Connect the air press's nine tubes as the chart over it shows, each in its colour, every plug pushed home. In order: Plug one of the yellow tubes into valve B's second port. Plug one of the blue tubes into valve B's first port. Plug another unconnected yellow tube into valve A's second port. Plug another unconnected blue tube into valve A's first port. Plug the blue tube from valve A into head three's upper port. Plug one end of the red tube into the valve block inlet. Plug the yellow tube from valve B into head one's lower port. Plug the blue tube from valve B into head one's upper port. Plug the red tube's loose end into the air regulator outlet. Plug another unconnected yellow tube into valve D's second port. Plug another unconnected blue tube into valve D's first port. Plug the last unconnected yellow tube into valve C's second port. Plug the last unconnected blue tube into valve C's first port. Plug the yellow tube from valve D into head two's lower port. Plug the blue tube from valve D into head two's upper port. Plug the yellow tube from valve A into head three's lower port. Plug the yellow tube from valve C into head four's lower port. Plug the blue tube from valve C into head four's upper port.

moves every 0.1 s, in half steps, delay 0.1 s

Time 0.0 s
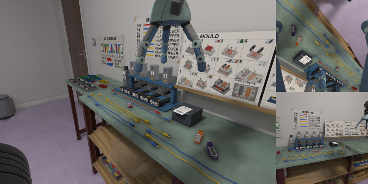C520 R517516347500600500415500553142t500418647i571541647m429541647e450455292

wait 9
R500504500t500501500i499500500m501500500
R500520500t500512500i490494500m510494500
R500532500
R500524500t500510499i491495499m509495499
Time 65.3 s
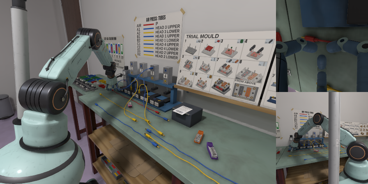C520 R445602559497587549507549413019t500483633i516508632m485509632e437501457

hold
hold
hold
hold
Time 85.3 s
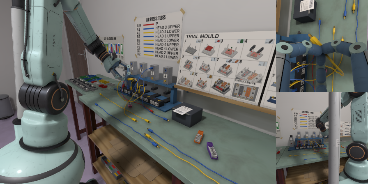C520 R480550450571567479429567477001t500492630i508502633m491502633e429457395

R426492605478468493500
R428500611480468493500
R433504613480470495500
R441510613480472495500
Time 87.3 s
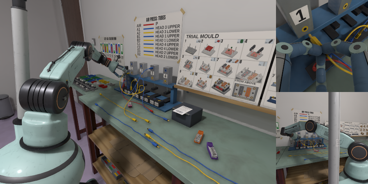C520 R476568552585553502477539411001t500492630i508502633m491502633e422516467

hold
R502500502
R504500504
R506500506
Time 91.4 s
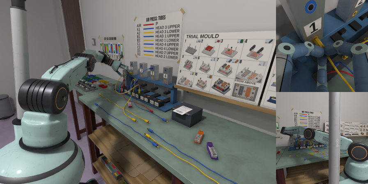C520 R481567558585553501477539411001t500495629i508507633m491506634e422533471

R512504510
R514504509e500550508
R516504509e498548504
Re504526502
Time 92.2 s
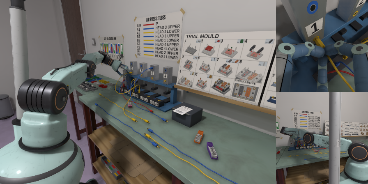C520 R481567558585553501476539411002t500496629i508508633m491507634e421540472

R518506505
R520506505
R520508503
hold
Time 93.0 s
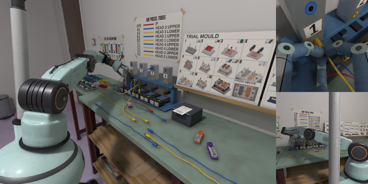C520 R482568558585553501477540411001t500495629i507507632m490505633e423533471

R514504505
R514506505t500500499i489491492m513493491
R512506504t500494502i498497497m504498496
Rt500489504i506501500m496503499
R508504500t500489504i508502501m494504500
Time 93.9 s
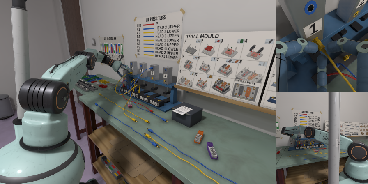C520 R480566558585553502477540411021t500481633i516509633m484509632e421529471

R413446488508510504500t500502499
R411434472510514504500
R414426453512516506500
R431418435512520506500
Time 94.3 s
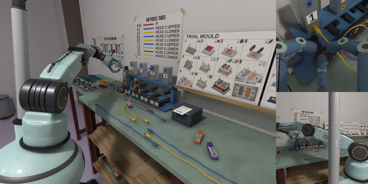C520 R461553553583555499469545416020t500482632i516509633m485509633e413515467

R451416422514522505500
R480428409516526507500
R508444396516528507500
R537466388518530507500
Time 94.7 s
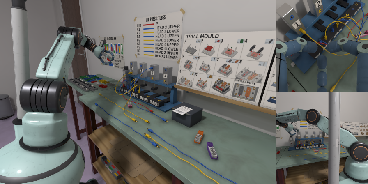C520 R453536532580560491452554430020t500482632i516509633m485509632e414490453

R557484388520532507500
R572500391520536507500
R578510397520538507500
R582520401520538507500
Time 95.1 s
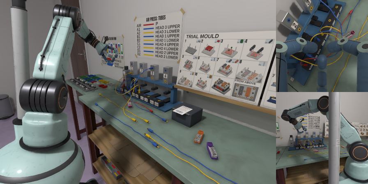C520 R465535511575564483437560450020t500482632i516509633m485509633e424474436

R584526402520540505500
R582534407520540503500
R581542413520540503500
R581550417518542503500
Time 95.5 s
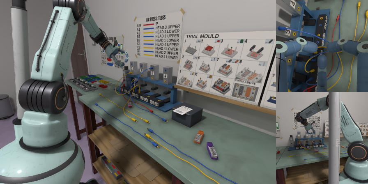C520 R482542490566570474425563481020t500482632i516509633m485509633e433468425

R579556421518542501500
R577564425518542501500
R575570429518542499500
R575578431516540499500
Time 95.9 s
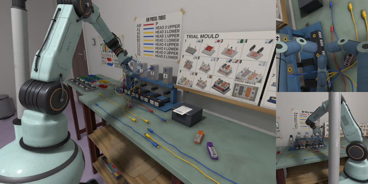C520 R499555472555576464424563515020t500482632i516509633m485509633e441469422

R571582435516538499500
R570586439516538497500
R570590439514536495500
R566590441510532496500
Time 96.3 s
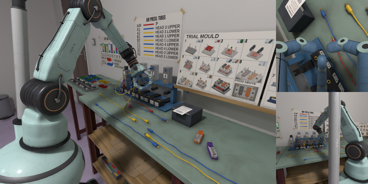C520 R515574458544579459433560544020t500482632i516509633m485509632e452475425

R562592443510530498500
R552586452508526498500
R540578458506520498500
R529564469506514498500
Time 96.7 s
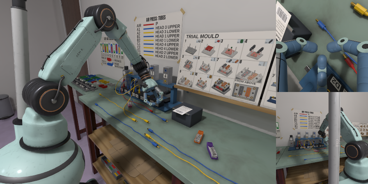C520 R527593446536581455446558561020t500482632i516509633m485509632e464485428

R519550477504508498500
R510528488502504498500
hold
hold
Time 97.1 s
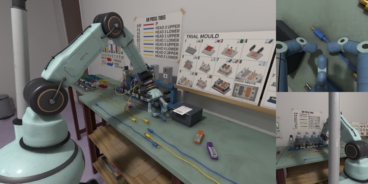C520 R531602442534582454451557566020t500482632i516509633m485509632e468488429

hold
hold
R503506486
R507514470498498500500
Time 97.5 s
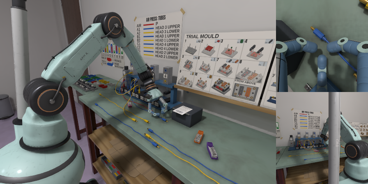C520 R531603441535582455451557566020t500482632i516509633m485509632e468488429

R507518472
R505518480500500500500
R502514490
R500512496
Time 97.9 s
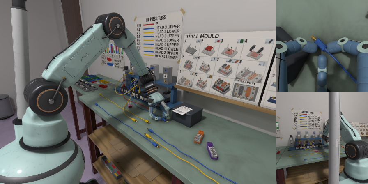C520 R532607436535582454450557565019t500482632i516509633m485509632e470489428

hold
hold
Rt500504500i496498500m504498500
hold
Rt500504500i496499500m504498500
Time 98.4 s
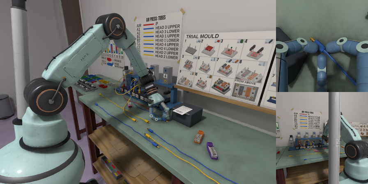C520 R532607436535582454450557565013t500485632i513506632m487507632e470490428

Rt500504500i496499500m504498500
Rt500499500i496498500m504498500
Ri500501500m502499500
Rt500503498i495498496m505498496
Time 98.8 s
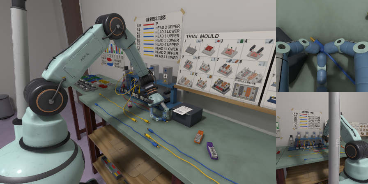C520 R532607436535582454450557565010t500485632i511506633m490505633e470490428

hold
hold
R502498500i496498498
R502490500m503498498
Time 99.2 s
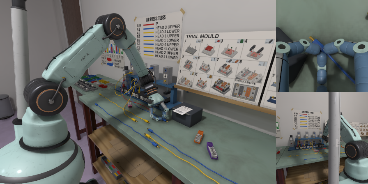C520 R532607436535582454450557565007t500488631i511505632m491505632e470490428

R500472500i496498498
R500460500t500502500i495498497m505498497
R500470500i494498497m506498497
Rt500503499i494498496m507497496
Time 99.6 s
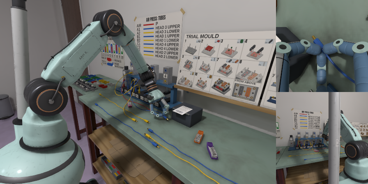C520 R532601436535582454450557565005t500489631i510505632m491504632e468486426

Rt500504497i492497495m508497495
Rt500505497i491496494m509496494
hold
Rt500503499i490496494m510496494
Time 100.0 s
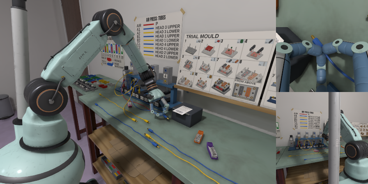C520 R532601436535582454450557565002t500492629i509504632m491503632e468486426

Rt500504499i489496493m511496493
R498486500t500505498i488495492m512495492
R494460500500498500500i487494491m513494491
R486432503500494500500t500506497i487494490m513494490
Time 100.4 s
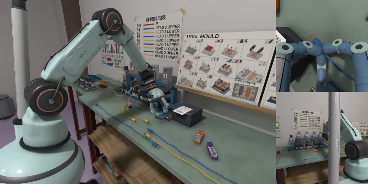C520 R532597436535582455450557565001t500493630i509504633m491503633e466483424

R476410505498488500500m514494489
R460398510498482502500t500506496i486494489
R445390514498476502500
R431396517496472502500
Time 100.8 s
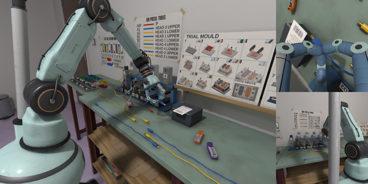C520 R523575438541582459441558557001t500493630i509504633m492503633e452470415

R419404519496468502500
R407414526496466502500
R399424532494464500500
R398436542492462500500
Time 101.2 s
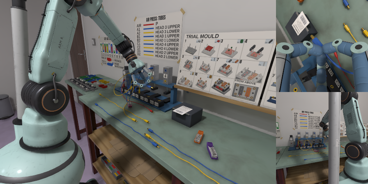C520 R504556444550581468429559538001t500493630i509504633m492503633e436459401

R398444556494460500500
R403454570494458500500
R407464580492458498500
R414472592492458496500
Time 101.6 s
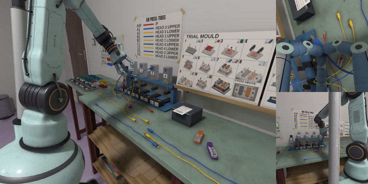C520 R483545458559578482422562511001t500493630i509504633m492503633e430457395

R422482601494458496500
R430490607494458496500
R435496613494456494500
R443500616494458494500
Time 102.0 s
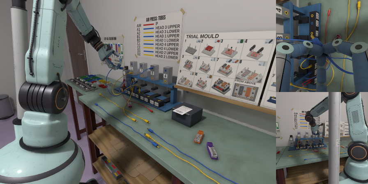C520 R468542481566575497426565483001t500493630i509504633m492503633e428459405

R451502622494460492500
R463506624494462492500
R475510625494462492500
R489514629496464490500
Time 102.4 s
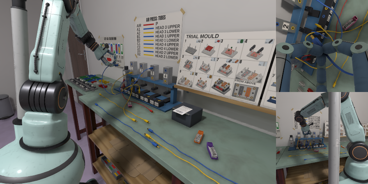C520 R459543508569572512438567459001t500493630i509504633m492503633e425465422

R505518628498466490500
R523520627498468490500
R539522621498472490500
R548524608498476492500
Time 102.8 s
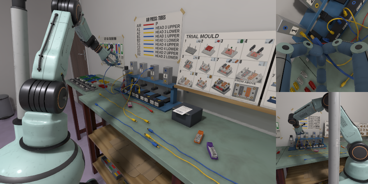C520 R464546535569568525453569445001t500493630i509504633m492503633e424476438

R554524592500480494500
R553520568502486494500
R546516550502490496500
R531512533502492496500
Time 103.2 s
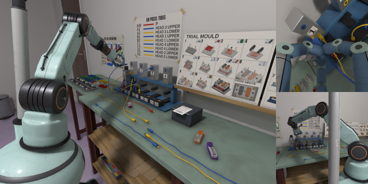C520 R474550551568566532461569439001t500493630i509504633m492503633e428486448

R517508513
hold
R500500500
hold
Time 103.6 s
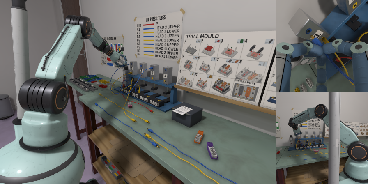C520 R476550553569565533463570439001t500493630i509504633m492503633e429488449

hold
hold
R504500502
R506500504498500502500
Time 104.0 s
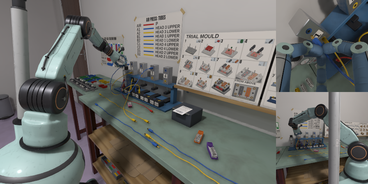C520 R477550553569564533464570439001t500493630i509504633m492503633e429488449

R506500506
R506500506
R506500504
R508500504
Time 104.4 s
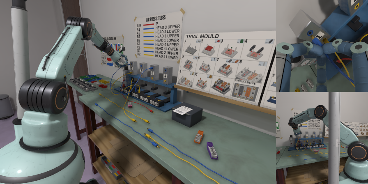C520 R478550554568565533463569438001t500493630i509504633m492503633e429489450

R508500506
R508500506
R508500506
R508500508
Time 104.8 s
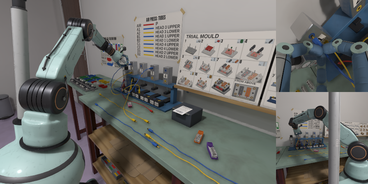C520 R480550556568565533463569438001t500493630i509504633m492504633e430490451

R508500508
R510500508
R510500510
R510500510
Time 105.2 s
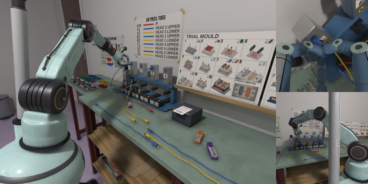C520 R481550557568566533463569438001t500494630i509504633m492504633e430492452

R512500510
R516500511
R517502513
R514504511500500500500
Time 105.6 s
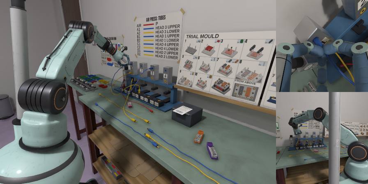C520 R482550558568566532463569438001t500495629i509506632m492505633e431493454

Ri486492490
hold
hold
R504500504t500503498i488493491m512493491
R498500500t500497500i495497495m505497495
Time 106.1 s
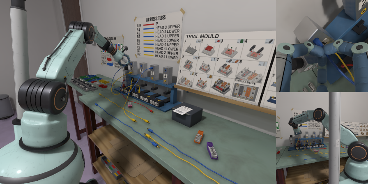C520 R482550558568566532463569438001t500495629i509505633m492505633e431493453

R496500500t500490503i503502499m497502499
R496500498t500489503i506504500m493504500
R494500496t500491503i506504501m493505501
R490496494
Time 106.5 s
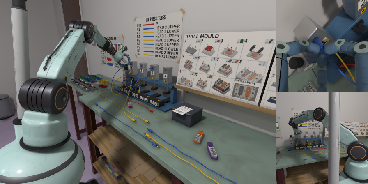C520 R481550557568565532463569438016t500484632i514508632m486508632e430492453

R478480489500502500500m498501500
R461462482500504502500
R441442470502508504500
R422432459502512506500
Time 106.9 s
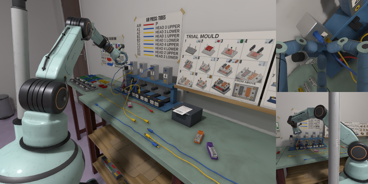C520 R473543553568566531460570440020t500482633i516509633m484509632e427487449

R412442444502518508500
R405458428502522510500
R402476416504524510500
R404490410504528512500
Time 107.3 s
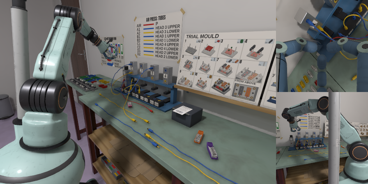C520 R450533535568570523446568451020t500482633i516509633m484509632e420476439

R408504406504532512500
R416514401504534512500i499500500
R432524393504536512500
R453536390504538512500
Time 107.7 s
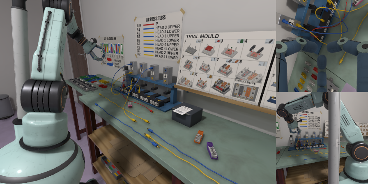C520 R434536516566574511432566468020t500482633i515509633m484509632e416468429

R483550389504540512500t500501500
R514560391504540512500
R544568400504542510500
R564572411504542508500
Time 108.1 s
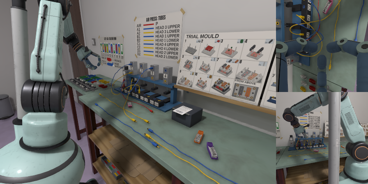C520 R436549492562579496421561493019t500483633i515509633m484509632e420464420

R581572423504544508500
R589570434504544506500
R600568446504542506500
R608564460504540504500
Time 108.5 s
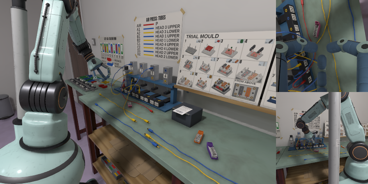C520 R455564477554582481421557521019t500483633i515509633m484509632e427464419

R615560473504538502500
R619558485502538500500
R622554495502536500500
R624556499502534498500
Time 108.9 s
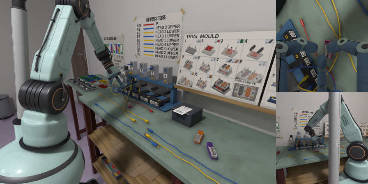C520 R481577472545583467430555544019t500483633i515509633m484509632e438471427

R620560499502530498500
R614566497502528498500
R596568492502522496500
R578570489502516496500
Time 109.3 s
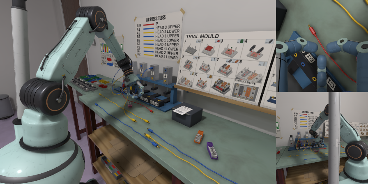C520 R507593470537583458443556560019t500483633i515509633m484509632e452484437

R554564488502510498500
R534552489502506498500
R516530493500504498500
hold
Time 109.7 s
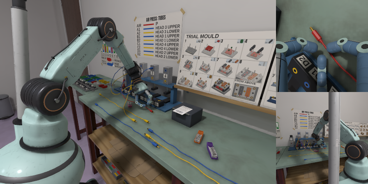C520 R513602468536583457446556563019t500483633i515509633m484509632e458492441

hold
hold
hold
hold
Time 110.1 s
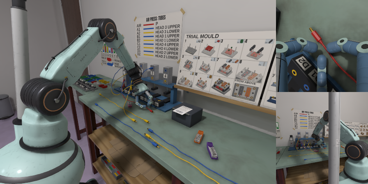C520 R513602468536583457446556563019t500483633i515509633m484509632e458492441

hold
hold
R512510488502498500500
R521520475
R519522475502498498500
